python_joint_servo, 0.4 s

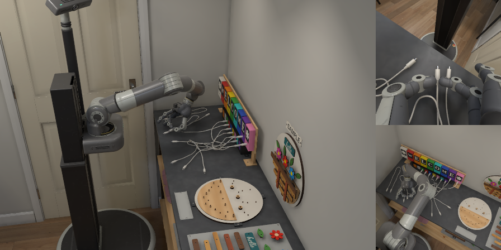R joints 11 66 57 90 -74 110 -100, 447 202 890, -56 -25 -79, -52 85 11, 4, tips 0 -16 158, 30 94 176, 0 11 161, -30 94 177. Torso joints 764. Base. Camera 215 -1890 2144, 13 85 -50, 99 -16 -1
arm.servo_j([0.184, 1.147, 0.997, 1.579, -1.286, 1.913, -1.752])
arm.gripper.move(0.004)
arm.move_thumb(0.000, -0.016, 0.158)
arm.move_index(0.030, 0.094, 0.176)
arm.move_middle(0.000, 0.011, 0.161)
arm.move_ring(-0.030, 0.094, 0.177)
torso.move(0.764)
base.move(0.000, 0.000, 0.000)

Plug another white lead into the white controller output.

arm.servo_j([0.309, 1.147, 1.087, 1.560, -1.105, 1.808, -1.391])
arm.gripper.move(0.000)
arm.move_thumb(0.000, -0.003, 0.150)
arm.move_middle(0.000, -0.011, 0.147)
arm.move_ring(-0.030, 0.095, 0.176)
